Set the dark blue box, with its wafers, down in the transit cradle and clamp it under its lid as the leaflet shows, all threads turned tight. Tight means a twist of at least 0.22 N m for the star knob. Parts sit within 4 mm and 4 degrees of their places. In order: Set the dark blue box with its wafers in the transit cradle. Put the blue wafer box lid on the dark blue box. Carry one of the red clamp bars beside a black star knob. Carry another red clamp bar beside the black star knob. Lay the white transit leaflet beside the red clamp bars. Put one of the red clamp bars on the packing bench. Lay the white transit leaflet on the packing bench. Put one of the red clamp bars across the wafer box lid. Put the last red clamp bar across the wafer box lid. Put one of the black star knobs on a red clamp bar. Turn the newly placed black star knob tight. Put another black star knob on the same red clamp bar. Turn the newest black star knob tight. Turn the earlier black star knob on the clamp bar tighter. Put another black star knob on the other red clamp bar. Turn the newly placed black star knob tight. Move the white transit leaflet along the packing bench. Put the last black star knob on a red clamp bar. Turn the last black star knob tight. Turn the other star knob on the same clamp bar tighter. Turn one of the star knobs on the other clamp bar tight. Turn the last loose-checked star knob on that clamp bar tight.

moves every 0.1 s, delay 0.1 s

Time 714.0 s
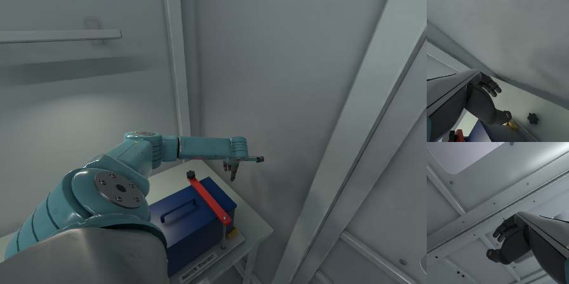C533 R643607187553585498575454548030t515524624i521569625m504569625e547607136 L516634394499600498522498402048t515484624i521422625m504421625e453569346 E557533

L506535505493485504500
L502537503493485504500
L497538501494487503500
L492539500495489502500
L488534498497493502500
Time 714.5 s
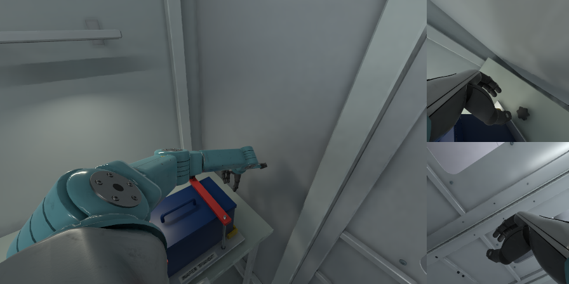C533 R643607187553585498575454548030t515524624i521569625m504569625e547607136 L517654396495599484546488412048t515484624i521422625m504421625e471580342 E557533

L487528496499496501500
L486523495
L487519496
L492511498
L497504499
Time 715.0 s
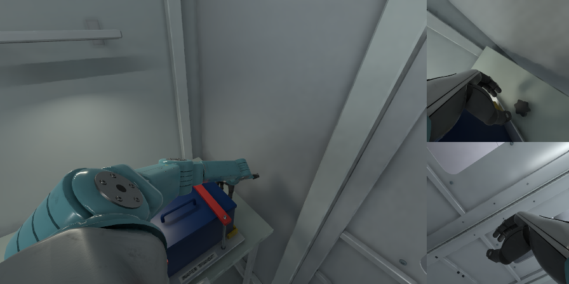C533 R643607187553585498575454548030t515524624i521569625m504569625e547607136 L510667393495598482551487415048t515484624i521422625m504421625e473586339 E557533

hold
hold
L505502498
L510506496
L513512495
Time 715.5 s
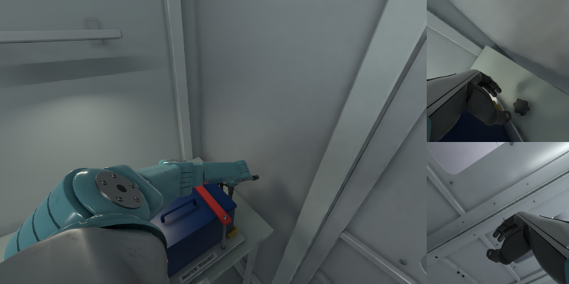C533 R643607187553584498575454548030t515524624i521569625m504569625e547607136 L512668393495598482551487415048t515484624i521422625m504421625e474586338 E557533

L512517495
L509518495
L507517496
L505514498
L503511499
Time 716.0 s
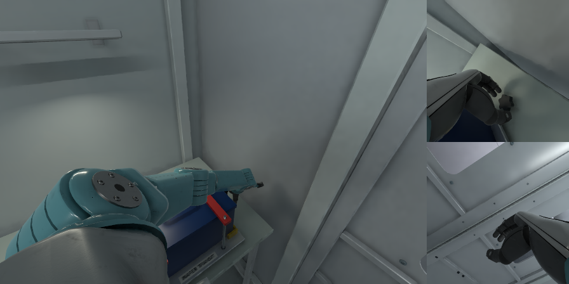C533 R643607187553585498575454548030t515524624i521569625m504569625e547607136 L517676390495598482551487415048t515484624i521422625m504421625e484589334 E557533

L502506499
hold
hold
Lt500497500i500503500m500503500
Lt500495500i500505500m500505500
hold
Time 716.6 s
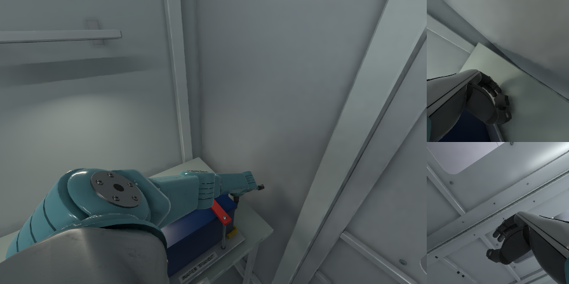C533 R643607187553585498575454548030t515524624i521569625m504569625e547607136 L517678390495598482551487415044t515482624i521424625m504424625e488590332 E557533

Lt500496500i500505500m500505500
Lt500496500i500505500m500505500
Li500505500m500505500
Lt500496500i500505500m500505500
Lt500501500i500499500m500505500
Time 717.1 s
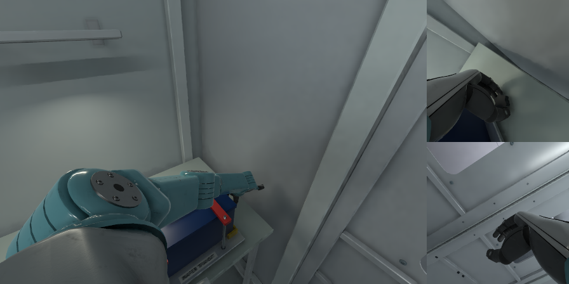C533 R643607187553585498575454548030t515524624i521569625m504569625e547607136 L517678390495598482551487415033t515478624i521430625m504431625e488590332 E557533

Li500499500m500505500
Lt500496499i500503499m500500499
Lt501486497i500509498m500501499
Lt501479495i499513497m500503498
Lt501480495i499513497m500506498
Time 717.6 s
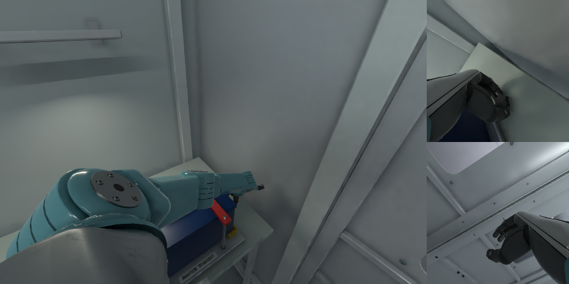C533 R643607187553585498575454548030t515524624i521569625m504569625e547607136 L517678390495598482551487415030t515477624i521432625m504432625e488590332 E557533

hold
Lm500507498
hold
hold
L497491501
L494483502e475493514
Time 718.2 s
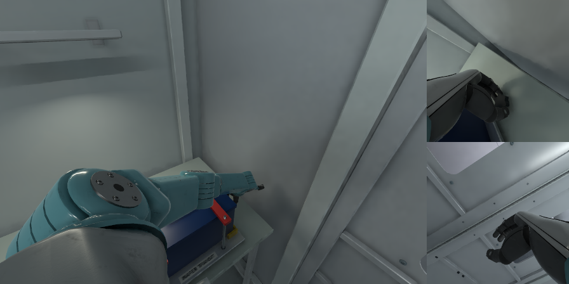C533 R643607187553585498575454548030t515524624i521569625m504569625e547607136 L517678390495598482551487415029t515476624i521432625m504433625e486590333 E557533

L492478503e472490515
L493478502e477490512
L497472504499502500500
L501466506499504500500
L502460505500509500500
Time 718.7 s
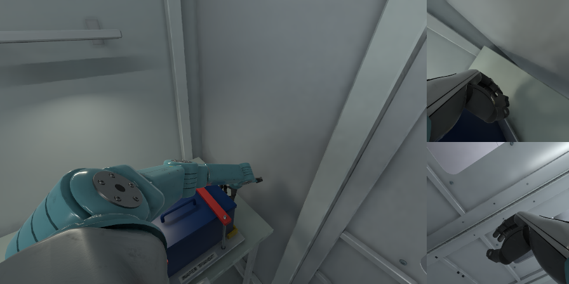C533 R643607187553584498575454548030t515524624i521569625m504569625e547607136 L515665392495598482549487414029t515476624i521432625m504433625e474584340 E557533

L499457503500514500500
L495454500500517500500
L493453497499517500500
L491454495499516500500
L490458495499515500500
